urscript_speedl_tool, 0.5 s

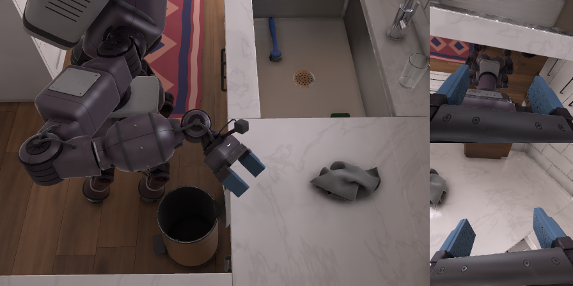R 67 898 455, 71 32 -63, -43 -51 -74, 94. L 72 782 1043, 0 100 0, 1 0 -100, 94. Camera 1971, -1 85 52, 100 1 0

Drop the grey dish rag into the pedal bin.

speedl(in_tool([0.182, -0.126, 0.073, 0.53, -0.28, 0.31]), a=5) # right
rq_move(1) # right
speedl(in_tool([0.000, 0.000, 0.000, 0.00, 0.00, 0.00]), a=5) # left
rq_move(0) # left
